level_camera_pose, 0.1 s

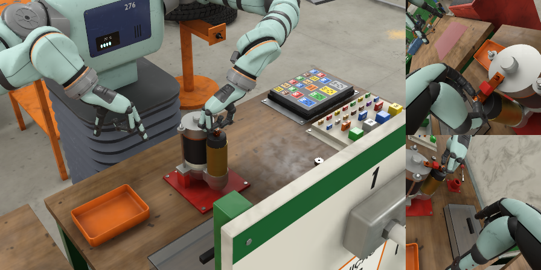R -177 535 724, 0 100 0, 98 0 -20, 60, tips 13 -11 103, 13 88 104, 5 37 63. L 12 609 827, 1 100 1, 84 -1 54, 5, tips 15 -27 90, 15 -53 92, 5 -36 62. Base. Camera 795, -2 60 80, 100 3 0
R456634431500600500598500480060t500500500i500500500m500500500 L503652457501600501584499554005t500500500i500500500m500500500 B500500500

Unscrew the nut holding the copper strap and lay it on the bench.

Ri500501500 L502652457501600500598499518003t500497500i500504500
